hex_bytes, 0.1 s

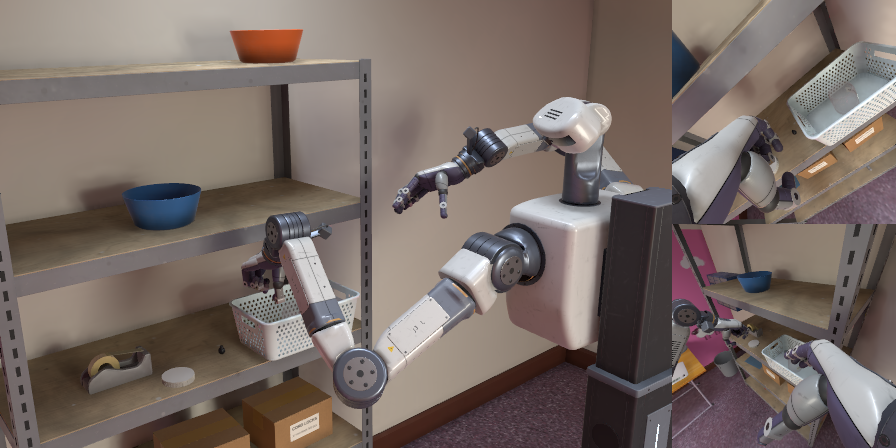R 189 398 1511, -36 75 -55, -87 -6 49, 96, tips 15 -12 123, 21 106 124, 4 106 125, -13 107 122, -28 104 102. L -157 559 1375, -4 100 6, 57 7 -82, 19, tips 17 -22 107, 17 -69 107, 6 -43 74, -10 -40 66, -21 -39 59. Base. Camera 1562, 0 27 96, 100 2 0

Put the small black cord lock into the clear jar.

7728078A77B78C37B00008008008008008008008008008008008008008008008007E57A989480380B7F8D537F97E37F38028287F98008008007FC8017EA7FB8007F0800800800
